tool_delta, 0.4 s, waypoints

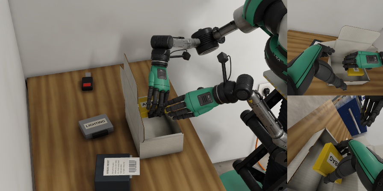R 30 1001 1244, -33 94 -9, 22 -2 -97, 93, tips 16 -8 124, 21 100 124, 4 101 125, -12 95 122, -28 93 108. L 118 892 1128, -33 65 68, 89 -3 45, 96, tips 15 12 123, 21 -106 124, 4 -106 125, -13 -107 122, -28 -104 102. Base. Camera 1133, -1 61 79, 100 1 0

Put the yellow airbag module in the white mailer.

R499508504499499500485t498533503i499480502m499487500r500497500l500500500 L500500500500500500500 B500500500
